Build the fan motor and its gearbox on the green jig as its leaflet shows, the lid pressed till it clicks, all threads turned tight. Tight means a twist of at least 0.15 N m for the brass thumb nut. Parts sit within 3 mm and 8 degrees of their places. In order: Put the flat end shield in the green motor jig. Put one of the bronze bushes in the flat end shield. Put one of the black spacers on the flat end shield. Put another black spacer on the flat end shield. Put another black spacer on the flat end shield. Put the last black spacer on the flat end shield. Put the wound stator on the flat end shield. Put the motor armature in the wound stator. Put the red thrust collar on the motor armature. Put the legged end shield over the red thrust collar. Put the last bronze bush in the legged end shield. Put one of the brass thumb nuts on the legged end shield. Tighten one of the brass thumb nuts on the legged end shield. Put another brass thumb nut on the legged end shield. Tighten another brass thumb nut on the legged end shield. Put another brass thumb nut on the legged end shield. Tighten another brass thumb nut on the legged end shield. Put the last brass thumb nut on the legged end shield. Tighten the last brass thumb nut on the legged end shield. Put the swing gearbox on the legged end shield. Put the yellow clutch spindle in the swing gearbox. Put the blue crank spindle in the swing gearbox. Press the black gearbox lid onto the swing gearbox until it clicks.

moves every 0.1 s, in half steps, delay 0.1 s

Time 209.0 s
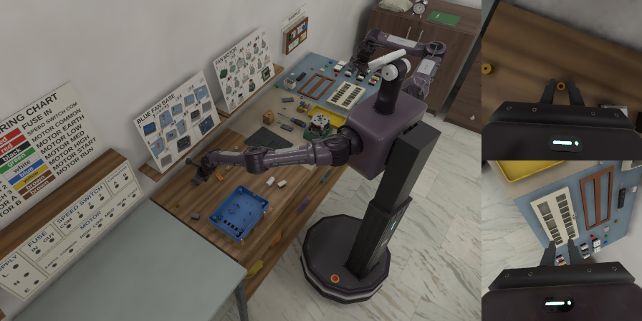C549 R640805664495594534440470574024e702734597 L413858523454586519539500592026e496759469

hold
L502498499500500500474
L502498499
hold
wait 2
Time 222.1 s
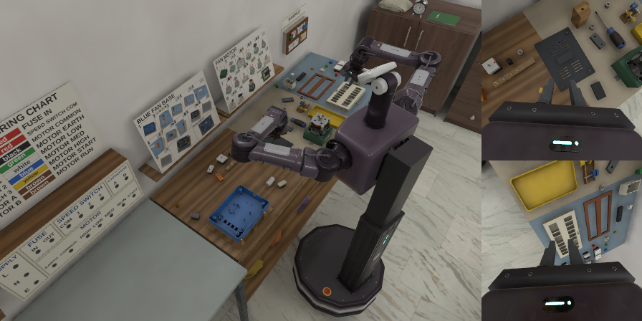C549 R622804640495594534441470575024e683734571 L511818556489586549598500521030e478737459

B485557497
B487552498
B489544499
B491534499
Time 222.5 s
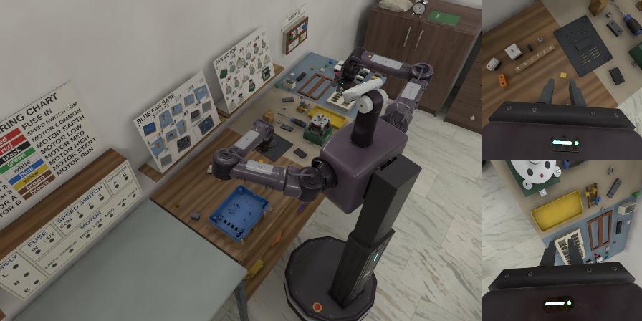C549 R610804623495594534441470575024e672734555 L499818539490586549598500520030e466737446

B494522499
B497510499
hold
hold
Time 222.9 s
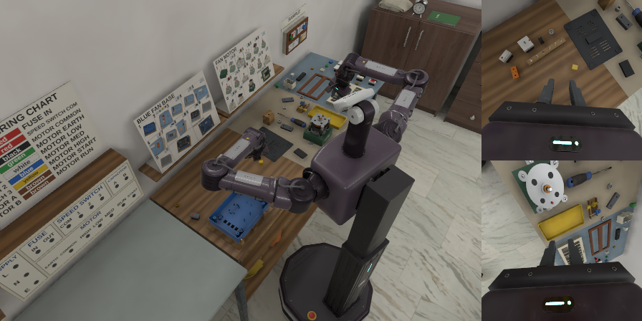C549 R603804614496594534441470575024e665734546 L492819530490586549598500520030e459737437

hold
hold
hold
hold
